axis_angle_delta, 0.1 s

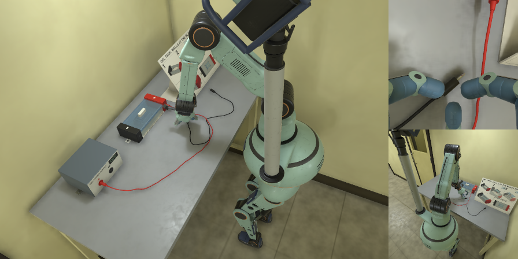R 426 7 41, 36 -40 -84, -34 -90 28, 20, tips 0 -19 131, 15 9 131, -15 9 131. Base. Camera -191 844 1078, 38 -56 -74, -88 -47 -9

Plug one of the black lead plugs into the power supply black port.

position: -0.1 -1.0 -1.8; rotation: 0.05 -0.46 -0.89 0.1; gripper: 1.4; thumb: 0.0 0.3 -0.1; index: -0.5 -0.2 -0.2; middle: 0.5 -0.3 -0.2
base: 0.0 0.0 0.0
